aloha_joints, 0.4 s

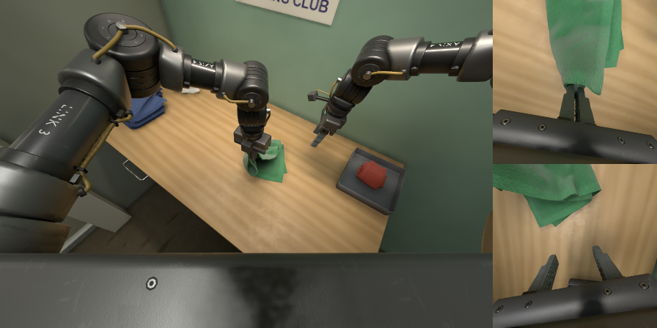R joints 105 34 -122 94 -57 15 -99, 559 -257 1032, 0 17 -99, 94 -34 -6, 60. L joints 97 -4 -111 87 -67 8 -28, 492 -23 1005, 0 -3 -100, -49 -87 3, 4. Torso joints 850. Base. Head 0 57. Camera 120 -1 1533, 54 0 -84, 0 -100 0
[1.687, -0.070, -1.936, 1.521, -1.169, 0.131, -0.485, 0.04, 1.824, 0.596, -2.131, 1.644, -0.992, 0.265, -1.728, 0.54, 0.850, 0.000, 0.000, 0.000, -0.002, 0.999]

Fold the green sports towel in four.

[1.733, 0.035, -1.932, 1.542, -1.116, 0.177, -0.700, 0.01, 1.824, 0.595, -2.131, 1.644, -0.992, 0.265, -1.728, 0.54, 0.850, 0.000, 0.000, 0.000, -0.002, 0.999]
